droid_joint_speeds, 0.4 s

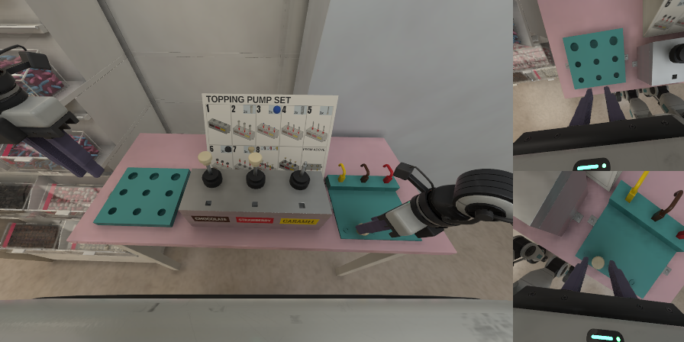R joints 71 89 -91 138 -111 66 -151, 321 -318 39, 19 8 -98, 40 -92 0, 48. L joints 111 77 -97 112 -81 101 -146, 385 384 207, 0 0 -100, -3 -100 0, 28. Torso joints 353. Base. Head 0 52. Camera 145 0 513, 61 0 -79, 0 -100 0

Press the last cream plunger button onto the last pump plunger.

[-0.08, -0.04, -0.05, -0.05, -0.11, -0.09, 0.03, 0.62, 0.00, 0.00, 0.00, 0.00, 0.00, 0.00, 0.00, 0.78, 0.000, 0.000, 0.000, 0.000, 0.00, 0.00]
